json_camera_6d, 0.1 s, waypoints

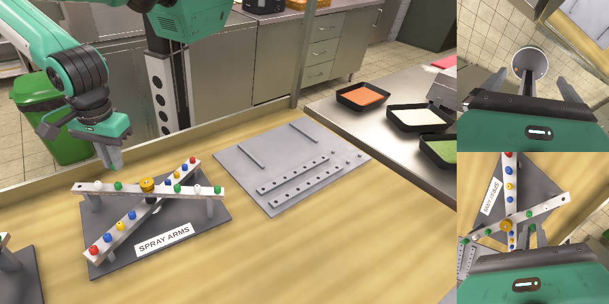R -250 23 588, 0 76 65, -96 -18 21, 14. L 140 -510 905, -1 77 64, -56 53 -64, 110. Base. Camera 549, 1 -76 -65
{"right": {"position": [-0.250, 0.023, 0.588], "rotation": [-0.273, 0.622, -0.734, -0.962, -0.176, 0.209], "gripper": 0.014}, "left": {"position": [0.140, -0.510, 0.905], "rotation": [0.829, 0.364, -0.424, -0.559, 0.530, -0.638], "gripper": 0.110}, "base": [0.000, 0.000, 0.000]}

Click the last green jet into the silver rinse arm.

{"right": {"position": [-0.330, 0.040, 0.583], "rotation": [-0.286, 0.620, -0.731, -0.958, -0.188, 0.216], "gripper": 0.000}, "left": {"position": [0.140, -0.510, 0.905], "rotation": [0.829, 0.369, -0.420, -0.559, 0.534, -0.634], "gripper": 0.110}, "base": [0.001, 0.000, 0.000]}
